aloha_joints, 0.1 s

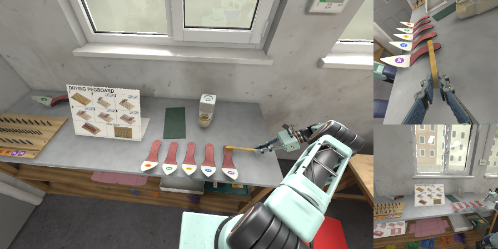R joints 44 85 6 46 27 95 46, 481 -201 36, -11 82 -55, 98 0 -20, 13. Torso joints 404. Base. Head 6 49. Camera -2 142 757, 66 7 -75, 10 -99 0
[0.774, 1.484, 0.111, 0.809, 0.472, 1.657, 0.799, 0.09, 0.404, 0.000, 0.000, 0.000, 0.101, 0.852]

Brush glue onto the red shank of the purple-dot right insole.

[0.760, 1.444, 0.117, 0.901, 0.479, 1.601, 0.790, 0.06, 0.404, 0.000, 0.000, 0.000, 0.098, 0.850]
